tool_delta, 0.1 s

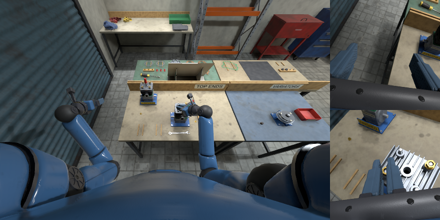R 100 629 447, -50 63 59, 77 1 64, 12. L -438 529 419, -12 62 78, 99 0 16, 94. Base. Head 0 56. Camera 852, 0 83 56, 100 0 0

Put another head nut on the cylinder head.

R496499502500500500496 L500500500 B500500500 E500500
